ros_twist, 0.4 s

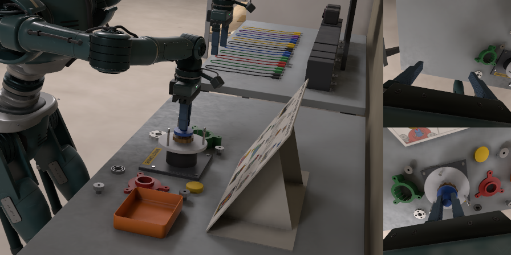R 449 -35 942, -1 0 -100, 1 -100 0, 20. L 440 352 1062, 0 0 -100, 0 -100 0, 110. Base. Camera 841 -1533 1540, -22 90 -37, 96 27 8

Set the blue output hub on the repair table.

right_twist: {linear: {x: 0.000, y: 0.001, z: 0.035}, angular: {x: 0.00, y: 0.00, z: 0.00}}
right_gripper: {position: 0.011}
left_twist: {linear: {x: 0.000, y: 0.000, z: 0.000}, angular: {x: 0.00, y: 0.00, z: 0.00}}
left_gripper: {position: 0.110}
cmd_vel: {linear: {x: 0.000, y: 0.000}, angular: {z: 0.000}}
